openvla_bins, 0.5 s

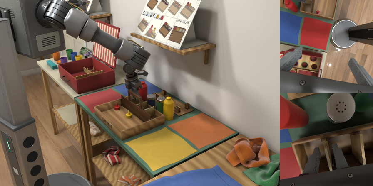R -23 26 1687, 16 85 50, 55 34 -76, 30. L -345 -370 1619, 12 95 30, -84 26 -47, 110. Base. Camera 842, -3 -90 -44

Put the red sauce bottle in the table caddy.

130 78 137 150 144 99 116 128 128 128 128 128 128 255 128 128 128
